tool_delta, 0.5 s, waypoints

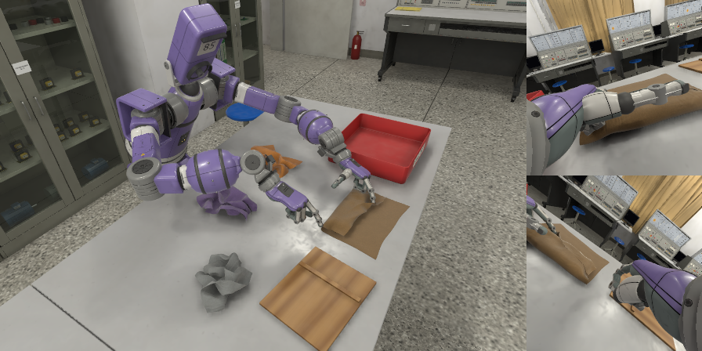R 75 681 706, 15 98 -9, 84 -18 -52, 0, tips 33 78 95, 29 110 121, 5 41 64, -10 38 59. L 287 744 880, -3 91 -42, -83 21 51, 51, tips 118 -9 61, 29 -109 121, 6 -41 63, -10 -38 58. Base. Camera 1543, -2 59 81, 100 4 0

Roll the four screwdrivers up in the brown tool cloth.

R500500500t500500500i500499500m500500500r500500500 L519498509500500500501t499501501i500500500m500500501r500500500 B500500500
